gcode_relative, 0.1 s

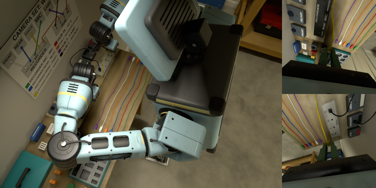R 447 -129 164, 3 -27 -96, 100 -7 5, 12. L 421 187 164, 2 28 -96, -100 -8 -5, 12. Base. Camera 74 460 1113, 13 -40 -91, -93 -36 3

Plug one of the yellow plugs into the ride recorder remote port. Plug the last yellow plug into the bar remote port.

T1 G91 G1 X9.4 Y15.0 Z12.9 A4.4 B-0.6 C-0.6 S0.0
T2 G91 G1 X3.5 Y-6.9 Z12.3 A-4.1 B-0.9 C0.5 S0.0
